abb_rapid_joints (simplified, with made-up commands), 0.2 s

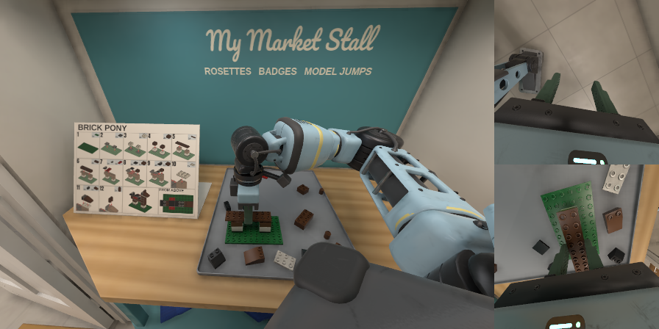R joints 124 65 -85 124 -84 96 15, 419 -294 931, 0 0 -100, -69 72 0, 31. L joints 22 16 -69 26 -134 21 -155, -33 293 260, -32 0 -95, 1 100 0, 60. Torso joints 361. Base. Head -45 31. Camera 193 -63 1286, 61 -61 -52, -71 -71 0
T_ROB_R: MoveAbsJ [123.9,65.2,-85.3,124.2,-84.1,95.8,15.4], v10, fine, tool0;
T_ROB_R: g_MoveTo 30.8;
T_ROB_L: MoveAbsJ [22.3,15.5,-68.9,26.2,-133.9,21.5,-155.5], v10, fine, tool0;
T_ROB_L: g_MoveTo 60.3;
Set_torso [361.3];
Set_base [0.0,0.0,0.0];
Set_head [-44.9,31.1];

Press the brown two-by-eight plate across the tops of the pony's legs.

T_ROB_R: MoveAbsJ [121.9,65.5,-86.3,124.2,-85.8,94.3,14.4], v60, fine, tool0;
T_ROB_R: g_MoveTo 0.0;
T_ROB_L: MoveAbsJ [22.2,15.8,-69.0,26.8,-134.5,21.8,-154.7], v20, fine, tool0;
Set_base [0.0,0.1,0.0];
